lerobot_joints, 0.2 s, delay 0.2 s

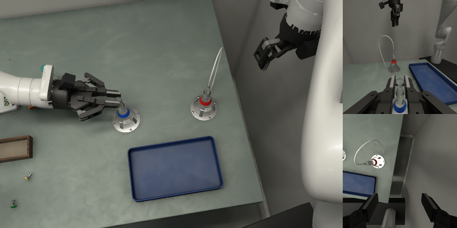R joints 33 22 67 84 -21 87 -147, 471 -414 283, 0 0 -100, 0 -100 0, 85. L joints -12 72 -44 64 -37 73 116, 576 -20 149, -34 -92 -20, -94 34 0, 18. Camera 196 -62 886, 36 -12 -93, -34 -94 -1
{"right_j1.pos": 32.9, "right_j2.pos": 22.4, "right_j3.pos": 66.6, "right_j4.pos": 84.1, "right_j5.pos": -20.6, "right_j6.pos": 86.7, "right_j7.pos": -146.7, "right_grip.pos": 100, "left_j1.pos": -11.9, "left_j2.pos": 72.3, "left_j3.pos": -44.0, "left_j4.pos": 63.6, "left_j5.pos": -36.7, "left_j6.pos": 73.0, "left_j7.pos": 116.3, "left_grip.pos": 21}

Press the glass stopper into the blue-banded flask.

{"right_j1.pos": 32.9, "right_j2.pos": 22.5, "right_j3.pos": 66.6, "right_j4.pos": 84.1, "right_j5.pos": -20.6, "right_j6.pos": 86.7, "right_j7.pos": -146.7, "right_grip.pos": 100, "left_j1.pos": -11.8, "left_j2.pos": 73.1, "left_j3.pos": -43.8, "left_j4.pos": 63.6, "left_j5.pos": -36.5, "left_j6.pos": 72.8, "left_j7.pos": 117.0, "left_grip.pos": 1}
